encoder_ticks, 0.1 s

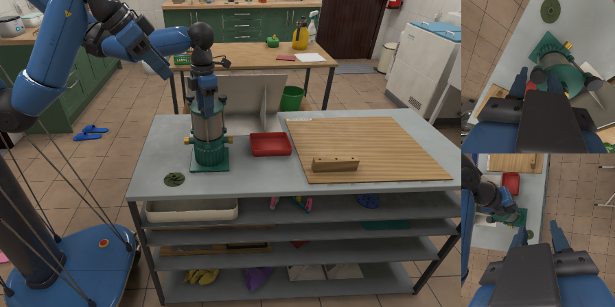R joints -18 23 123 0 -110 0, 569 -61 450, 54 17 -82, 30 -95 0, 49. L joints -12 40 61 0 -101 -139, 645 94 259, -1 0 -100, -49 87 0, 43. Torso joints 831. Base. Camera 729 -718 682, -1 80 -59, 100 0 -1
1847,2305,3442,2045,792,2049,49,1910,2498,2747,2049,896,471,43,831,0,0,2048

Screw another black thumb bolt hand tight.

1847,2305,3443,2045,792,2049,49,1910,2497,2751,2051,894,785,43,831,0,0,2048
